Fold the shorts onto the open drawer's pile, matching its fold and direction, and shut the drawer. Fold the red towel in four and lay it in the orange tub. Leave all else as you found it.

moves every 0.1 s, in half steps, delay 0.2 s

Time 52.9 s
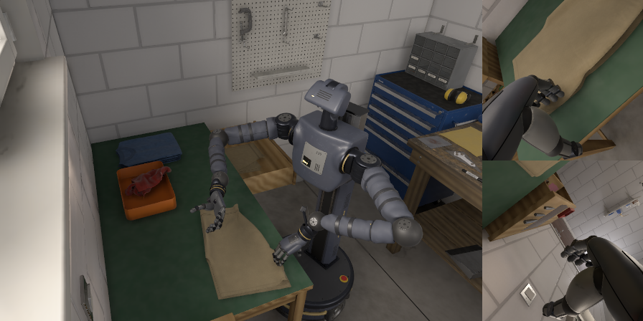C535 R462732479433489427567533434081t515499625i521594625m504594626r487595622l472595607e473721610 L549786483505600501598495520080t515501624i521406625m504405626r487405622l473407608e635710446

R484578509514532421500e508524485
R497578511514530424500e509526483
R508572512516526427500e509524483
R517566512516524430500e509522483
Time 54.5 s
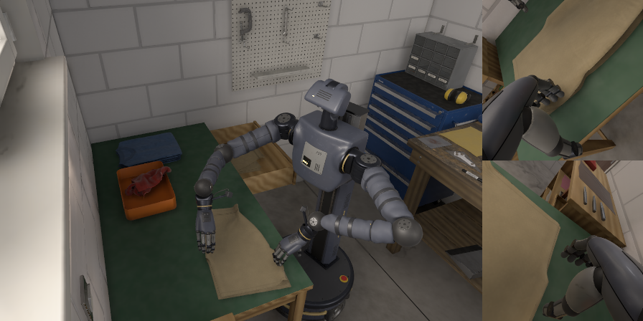C535 R469768487494600495520496402081t515499625i521594625m504594626r487595622l472595607e479731591 L549786483505600501598495520080t515501624i521406625m504405626r487405622l473407608e635709446

R503492500506500495500
R501496501503500497500
hold
hold
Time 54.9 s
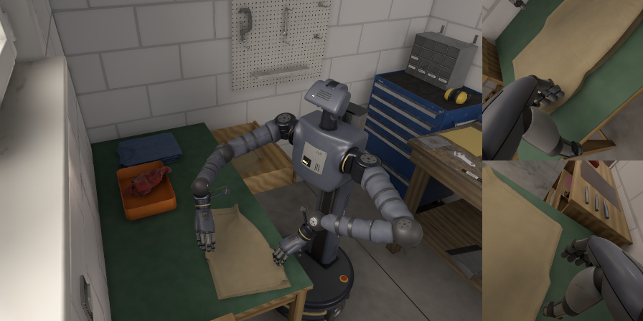C535 R469766488500600500519500402081t515499625i521594625m504594626r487595622l472595607e480729587 L549786483505600501598495520080t515501624i521406625m504405626r487405622l473407608e635709446

Ri500499500l500499500 Lt500499500i500502500r500501500l499500500
Rt500504500i500495500m500495500r500496500l500496502 L499496501500498500500t500495500i500506500m500505500r500505500l500502501
R501502499i500495500 L497490503500494500500
R501504499t500504500i500496500m500495500r500496500 L493482504499488501500t500495500m500505500r500505500
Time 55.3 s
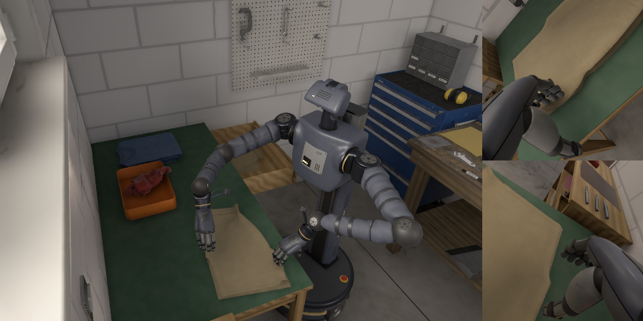C535 R469766488500600500519500402080t515499625i521594625m504594626r487595622l473593608e480728587 L549785483505600501598495520079t515500624i521407625m504405626r487405622l473409608e635709446

R501508499t500501500i500499500m500500499r500497500 L489474505499484501500i500502500m500501500r500507500l500504500
R500510500t500505500i500496500m500499499 L487470507499480501500t500492500i500505500m500502499
R501510499t500502500i500499500m500499500 L486468508500476503500t500499500i500500501m500501500r500499500l499499500
R501510499t500504500i500497500m500498500 L484470509500474503500i500499500r500497500l500498500e465488498
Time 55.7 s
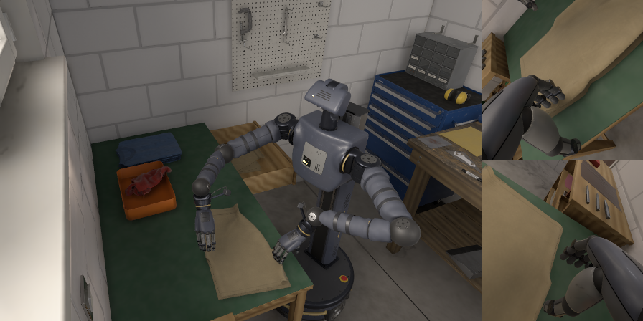C535 R470767488500600500519500402071t515503625i521589625m504590625r487590622l472590609e480729587 L547781484504600501596496529069t515495624i521412625m504410626r487413622l473412609e633709446

R501510499t500499500i500501500m500499501 L483476511499472501500t500503500
R500510500t500499500 L483486511499470501500l500499500
R500510500t500499500 L481496512499468501500
R500508500 L480500514499466501500
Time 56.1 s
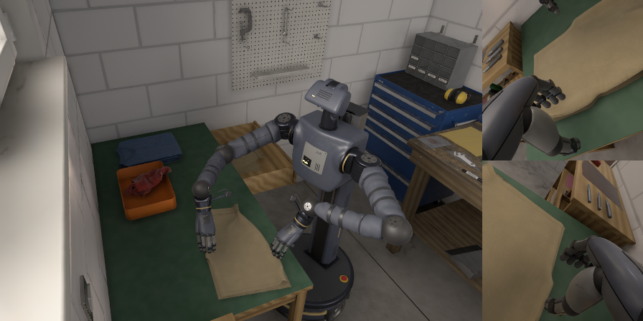C535 R470769487500600500519500402067t515506625i521587625m504588625r487589622l472590609e480730587 L544776486502600501588498548067t515494624i521412625m504411625r487412622l473411609e626707446

R501508501 L478500515500464500500
R501508501 L478500515500464500500
R501508501 L478500515499464499500e429508515
R500506500 L477500516497464500500e430508516
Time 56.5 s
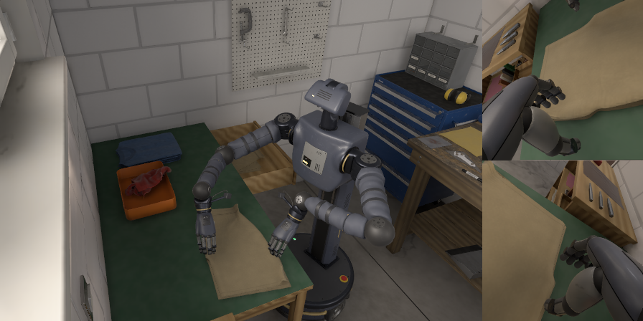C535 R470771487500600500520500402068t515505625i521588625m504588626r487589622l472590609e481731587 L539775489501600501573498568067t515494624i521412625m504411625r487412622l472409609e613710447

R500506500 L477500516499466501500e433510522
R500506500 L477502516500466500500e437512524
R503508500 L476502515500464500500
R503506500 L478500515500464500500
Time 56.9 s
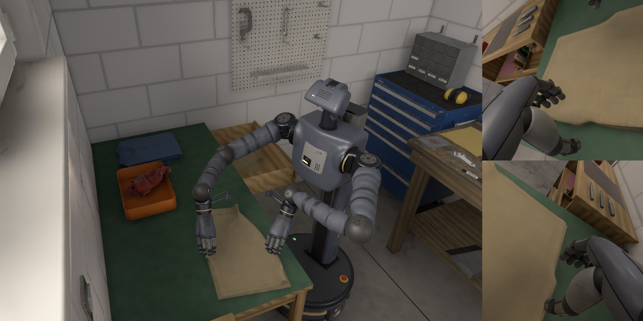C535 R470773487500600500519500402068t515505625i521588625m504588626r487589622l472590609e481731587 L535776492500600501553499585067t515494624i521412625m504411625r487412622l472409609e599712450

R501508501 L481502515500464500500e447500525
R501508501 L483502514499464499500e444488531
R500508500 L481500512499466499500e448480530
R500510500 L483502511500466500500e455480528
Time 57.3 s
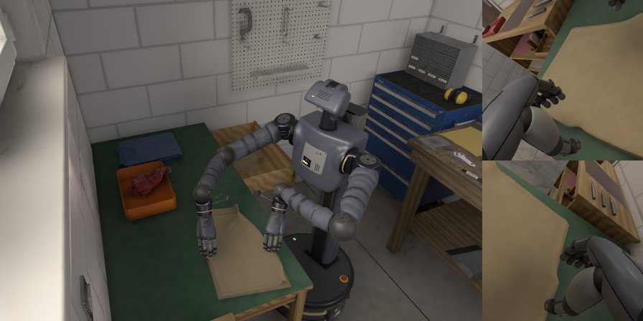C535 R471774487500600500520500402068t515505625i521588625m504588626r487589622l472590609e481733587 L530776495500600501528499596067t515494624i521412625m504411625r487412622l472409609e587714456

R501514501e501510499 L487504510499464501500e458480526
R500510500 L490504507499468501500e464480526
R501514501 L491506505500472500500e470478520
R500512500 L493510504500476500500e475480520
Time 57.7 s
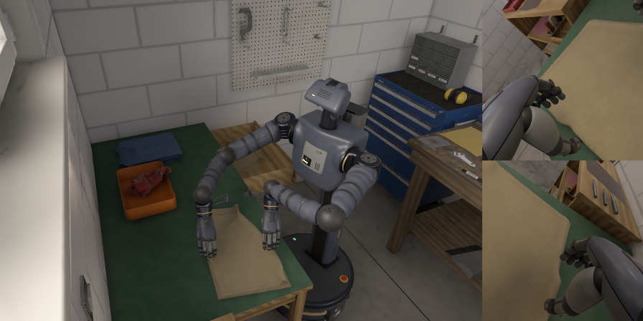C535 R471777487500600500520500402068t515505625i521588625m504588626r487589622l472590609e481733587 L527777498500600500503500600067t515494624i521412625m504411625r487412622l472410609e577710462

R501518501 L496518504500478500500e483498514
R500516497 L496520501500482500500
R501522499 L499524501501486499500
R500518500 L500522500
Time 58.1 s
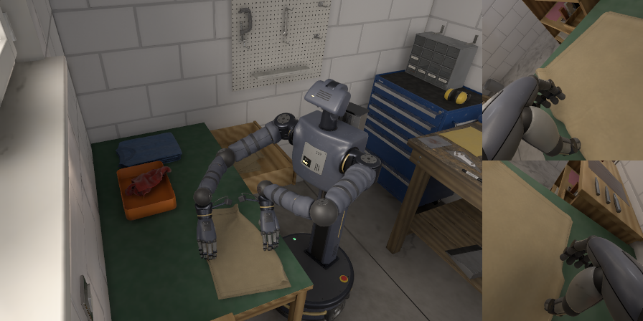C535 R470780488500600500519500402068t515505625i521588625m504588626r487589622l472590609e482735588 L525779498500600500485500599067t515494624i521412625m504411625r487412622l472410609e571707466

R501520501 L500520500500498500500
R501518501 L500518500
R500516500 L500518500
R500510500 L500514500
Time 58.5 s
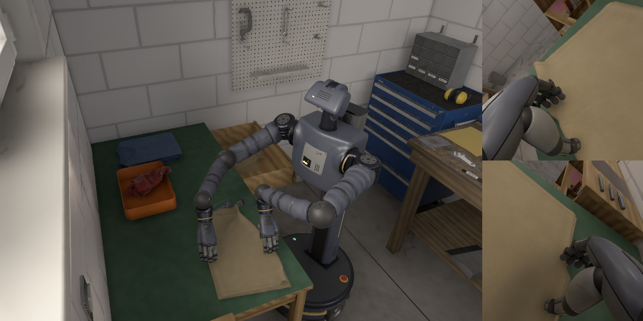C535 R471784488500600500520500402068t515505625i521588625m504588626r487589622l472590609e483737587 L525784498500600500480500598067t515494624i521412625m504411625r487412622l472410609e570711467

R501506499 L500508500
hold
R500502500
hold
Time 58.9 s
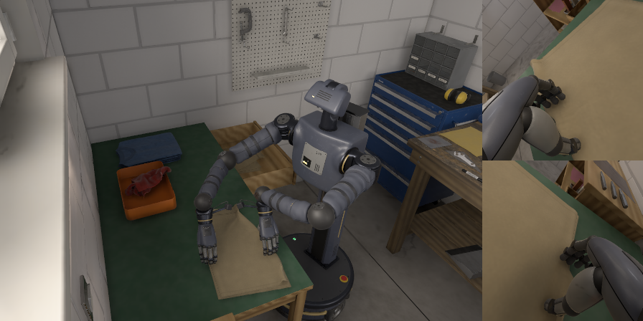C535 R471786487500600500519500402068t515505625i521588625m504588626r487589622l472590609e483738587 L525786498500600500480500598067t515494624i521412625m504411625r487412622l472410609e570713468

hold
R500504500 L500504500
R500508500 L500508500
L500508500
R500504500
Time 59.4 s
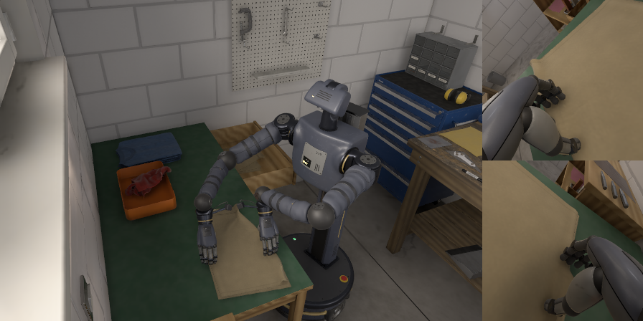C535 R471787487500600500520500402068t515505625i521588625m504588626r487589622l472590609e483739587 L525787498500600500480500598067t515494624i521412625m504411625r487412622l472410609e570713468

hold
Ri500501500
Rt500503499i500496500m500496499r500496500l500495500 Lt500496500i500505500m500504500r500504500l500504500
Rt500504500i500495500m500495500l500494500 Lt500495500m500505500r500505500l500505500
R500504500t500505500i500495500m500495500r500495500l500495500 Li500506500r500505500l500505500
Rt500506500i500495500m500495500r500495500l500495500 Lt500495500i500506500m500505500r500505500l500505500
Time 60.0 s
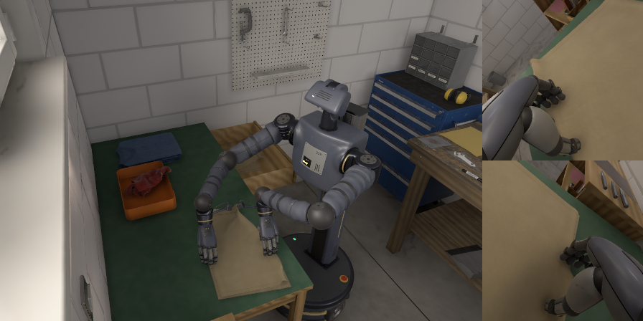C535 R471787487500600500520500402068t515505624i521588625m504588626r487589622l473589609e483739587 L525787498500600500480500598067t515494624i521413625m504412625r487412622l472411609e570713468

Ri500495500m500495500r500495500l500494500 Lt500495500m500505500r500505500l500506500
Ri500495500m500495500r500495500l500494500 Li500505500m500505500r500505500
Rt501506500i500495500m500495500r500495500l500495500 Lt500495500i500505500m500505500r500505500l500505500
Ri500495500m500495500r500495500l500494500 Lt500495500i500505500m500505500r500505500l500506500
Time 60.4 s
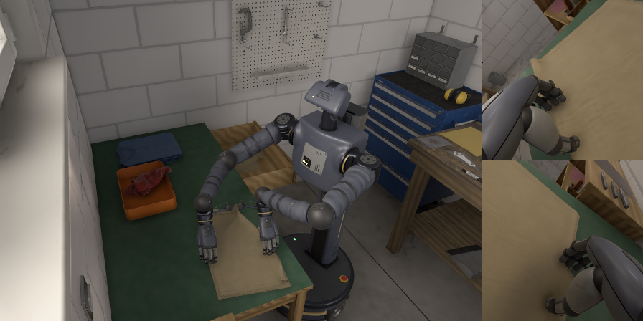C535 R471787487500600500520500402059t514508624i521583625m504582625r487582622l473581609e483739587 L525787498500600500480500598059t515491624i521418625m504416625r487419622l472418609e570713468

Rt501506500i500495500m500495500r500495500l500494500 Li500505500m500505500r500505500
Rt500506500i500495500m500495500r500495500l500495500 Lt500495500i500505500m500505500r500505500l500505500
Ri500495500m500494500r500495500l500495500 Lt500495500i500505500m500505500r500505500l500505500
Rt500506500i500495500m500494500r500494500l500495500 Lt500495500i500505500m500505500r500505500l500505500
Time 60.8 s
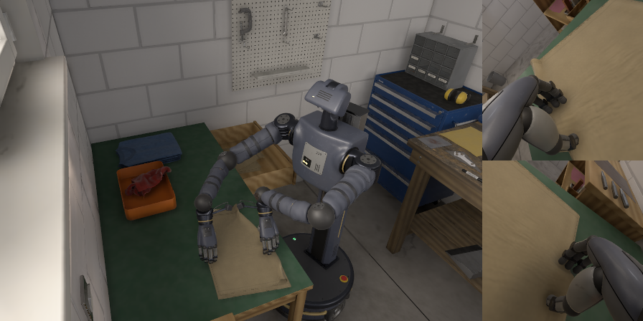C535 R471787487500600500520500402052t515511624i521578625m504577626r488576622l472574609e483739587 L525787498500600500480500598052t515488624i521421625m504419625r487425622l472425609e570713468

Ri500495500m500494499r500494500l500495500 Lt500495500i500505500m500505500r500505500l500505500
Rt500506500i500495500m500494499r500494500l500495500 Lt500495500i500505500m500505500r500505500l500505500
Rt500506500i500495500m500494499r500494500l500495500 Lt500494500i500506500m500505500r500505500l500505500
Rt501506500i500494500m500495500r500494500l500495500 Lt500494500m500505500r500505500l500505500
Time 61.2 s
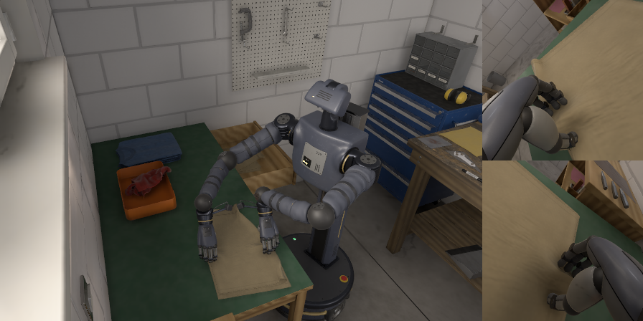C535 R471787487500600500520500402044t515514624i521573625m504571626r488569622l472568609e483739587 L525787498500600500480500598045t515484625i521424626m504424625r487431622l472431609e570713468

Rt501507500i500494500m500495500r500494500l500495500 Lt500494500i500506500m500505500r500505500l500505500
Rt501507500i500494500m500495500r500494500l500495500 Lt500493500i500507500m500505500r500505500l500505500
Rt500507500i500493500m500495500r500494499l500495500 Lt500493500m500505500r500505500l500505500
Rt500508500i500493500m500495500r500494499l500495500 Lt500492499i500508499m500505500r500505500l500505500
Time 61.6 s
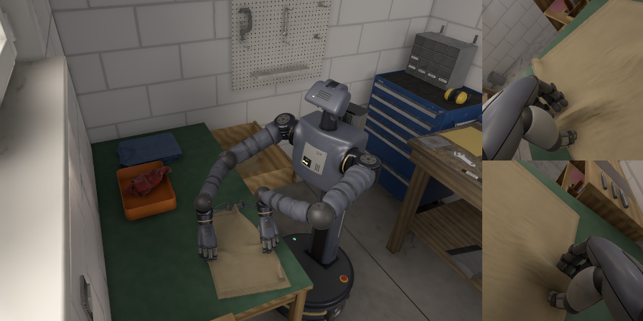C535 R471787487500600500520500402036t515517625i521568626m504566625r487563622l472562609e483739587 L525787498500600500480500598037t515480625i521427626m504429625r487437622l472437609e570713468

Rt500509500i500492500m500495500r500494500l500495500 Lt500492499i500503499m500505500r500505500l500505500
Rt500509499i500492499m500495500r500495500l500495500 Lt500493499m500505500r500506500l500505500
Rt500510499i500491499m500495500r500495500l501495500 Lt500494500m500505500r500506500l500505500
Rt500510499i500491499m500495500r500494499l501495500 Lt500495500m500506500r500506500l501505500
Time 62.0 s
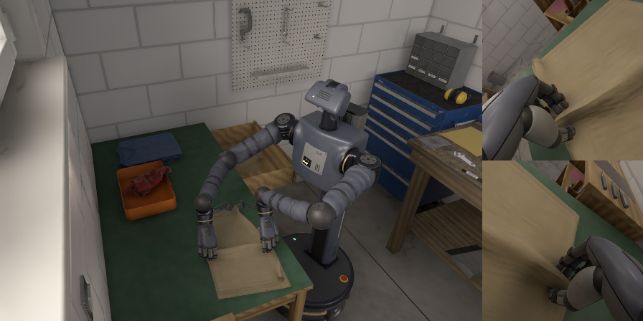C535 R471787487500600500520500402025t515522625i521563626m504560625r487556622l472556609e483739587 L525787498500600500480500598026t515474625i521431626m504434625r487443622l472443609e570713468

Rm500494500r500494499 Lt500495500m500506500r500506500l501505500
Rt501508500i500492499m500494500r500494499 Lt500493500m500506500
Rt501503499i500492498m500494499 Lm500502499
Rt501505499 Lt500493499
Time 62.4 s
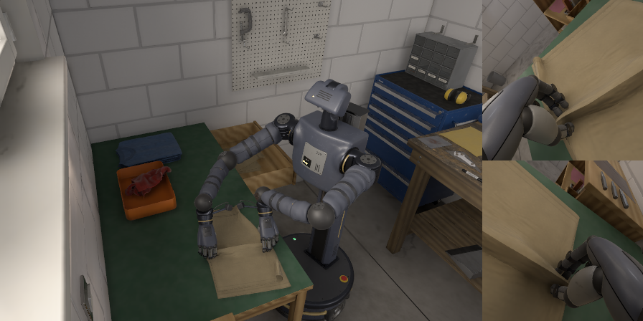C535 R471787487500600499520500402011t514529625i521555626m504554626r487551622l473550609e483739587 L525787498500600500480500598019t515469625i521431625m504438626r487450622l472449609e570713468

Rt501518495i499492497m500495497 Lt500492499
Rt503530490i499488495m500493496 L501506501t501491499
Rt504537484i498484492m501491495r501499500
Lt501492497i500503499m500503499r500492500l499495500
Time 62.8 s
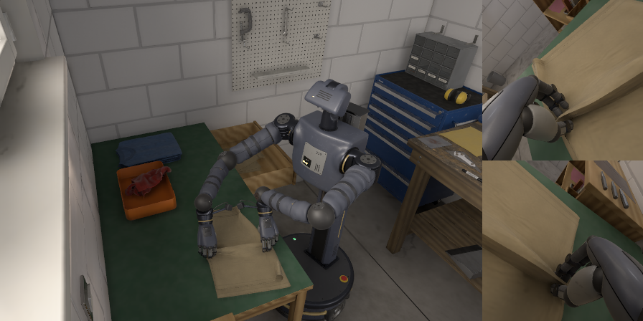C535 R471787487500600500520500402004t515530625i521548625m504550625r487548622l473549609e483739587 L525787498500600500480500598014t514465625i521432625m504439626r487452622l473451609e570713468

Rt504535484 Lt502481493i500510498m501507498r500490499l500489500
Lt504471486i500516496m501510496
Ri497484492 Lt504471485i500515496m501511496
hold
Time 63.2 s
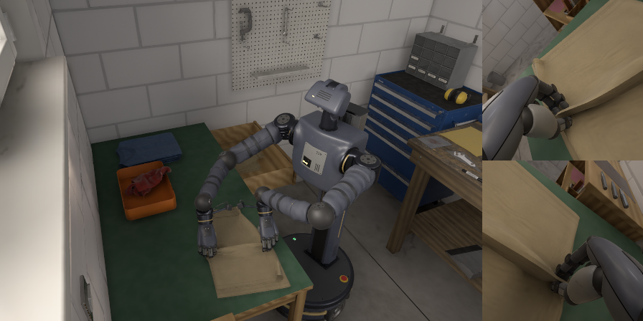C535 R471787487500600500520500402001t516533625i522548625m506550625r487548622l473549609e483739587 L525787498500600500480500598006t516458624i521434625m504439626r487447622l472447609e570713468

hold
hold
hold
hold
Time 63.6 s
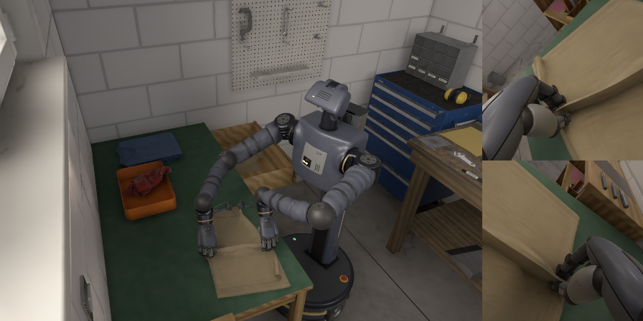C535 R471787487500600500520500402001t516533625i522548625m506550625r487548622l473549609e483739587 L525787498500600500480500598001t516454623i522437624m505439625r487442621l473440609e570713468

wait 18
Rt503530488i498488495m498494497r499503500l498503501 Lt502480490i499509497m500507497r500497501l499497501
Rt500508497i499509502m498511501r499514502l496515503 Lt500503499i499495500m499493500r500485502l499489502
Rt499481501i501534503m498534502r498531502l497534502 Lt499531503i500479502m499477501r500479502l499476501
Rt499470500i499537502m499538501r500537500l501531500 Lt499541502i500475501m500473500r501476500l500474499
Rt500465499i499538497m500532498r501529498l503525497 Lt499544500i500474500m500474500l500483498
Rt500473497i497529493m500519496r502513497l502513497 Lt500533496i500480498m500481498r500489499l502492498
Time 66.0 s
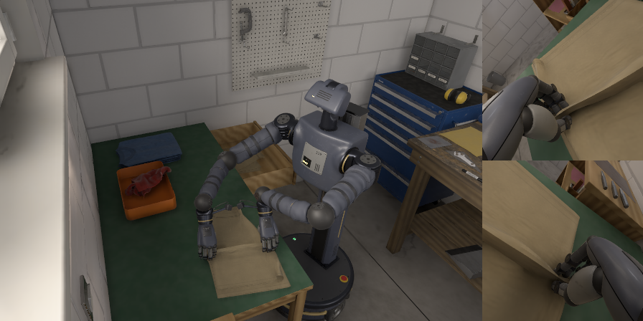C535 R471787488500600499519500402021t515528625i522561628m504568627r486568624l468572613e483739587 L525787499500600500481500598023t516467624i521428625m504429625r487426623l471423611e570713468

Rt500483496i497523492m500505498r501505499l502508498 L500504497t500522496i500487498m500487499r500493499l501496499
Rt501490497i497514494m500499500 Lt500513497m500491499
Rt500498500i500499500m500499501r500499500l501499500 Lt500495502i500504501m500501501r500503499l500503500
Rt500511503i502487504m500498501r500495500l500495501 Lt500479503i500513502m500508501r500505500l500504500
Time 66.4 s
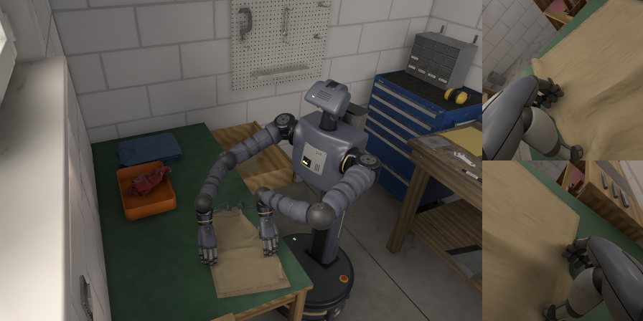C535 R471787487500600500520500402084t515496622i519596622m504593624r487589622l472590609e484739587 L525787498500600500480500598086t515506622i521404624m504406624r488411622l473410609e570713468

Rt500519503i502482505m500497501 Lt501467502i500519502m500512501
Rt500522502i501484503m500496501l500497500 Lt501465498i500519500m500512500l499499499
Rt500517500i500489501m500496500r500498500l500499500 Lt501477497m500509499r500502500l499499498
Rt500510500m500496500r500496500l500497500 Li500512498m500510499r500510500l499506498
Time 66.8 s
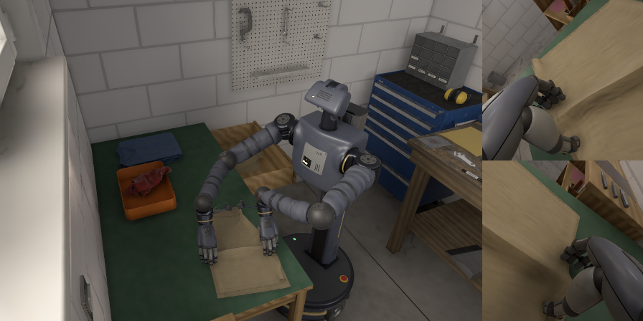C535 R471787487500600500519500402069t515504625i521586625m504590625r487585622l472586610e483739587 L525787498500600500480500598056t516486625i521416626m504413625r488415622l474417611e570713468

Rt500505500m500497500r500494500l500495500 Lt500498499i500509499m500510500r500514500l499511498
Ri500496500m500496500r500493500l500493500 Lt499503501r500513500l499511499
R500504500t500502500 Lt499505501i500503500m500505501r500509500l500508500
Rr500496500l500497500 Lt499505501i500502500r500505500l500505500
